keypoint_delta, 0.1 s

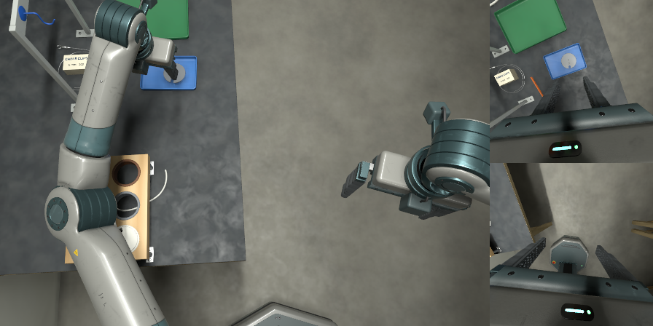R 250 692 135, 0 100 0, 96 0 -28, 128. L -196 839 471, 4 98 21, 98 0 -20, 60. Camera 986, 0 96 28, 100 0 0

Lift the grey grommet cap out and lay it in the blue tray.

done
